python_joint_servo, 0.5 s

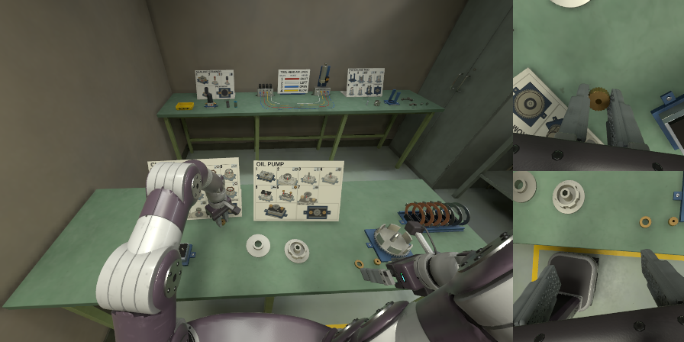R joints 61 -6 1 146 39 44 72, 249 -325 1134, 39 18 -90, 32 -95 -5, 94. L joints -3 29 32 80 1 39 51, 489 163 974, -1 -1 -100, -76 65 0, 24. Torso joints 781. Base. Camera 26 2 1666, 75 3 -66, 3 -100 0
right.servo_j([1.056, -0.101, 0.014, 2.545, 0.676, 0.767, 1.260])
right.gripper.move(0.094)
left.servo_j([-0.052, 0.515, 0.560, 1.396, 0.021, 0.675, 0.897])
left.gripper.move(0.024)
torso.move(0.781)
base.move(0.000, 0.000, 0.000)

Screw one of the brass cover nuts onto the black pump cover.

right.servo_j([1.055, -0.102, 0.014, 2.545, 0.676, 0.766, 1.261])
left.servo_j([0.196, 0.355, 0.645, 1.590, 0.007, 0.567, 1.022])
left.gripper.move(0.015)
